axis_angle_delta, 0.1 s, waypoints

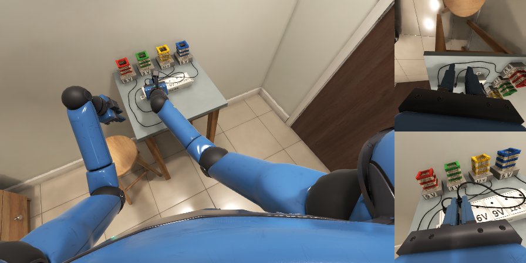R 773 68 876, 94 12 -33, 13 -99 0, 11. L 589 219 887, 34 -22 -91, 92 27 28, 26. Camera 97 -13 1501, 50 -10 -86, -19 -98 0

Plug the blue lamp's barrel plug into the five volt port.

right position: -0.1 -0.1 0.0; rotation: 0.49 0.78 -0.38 0.2; gripper: 0.0
left position: -0.1 0.0 0.0
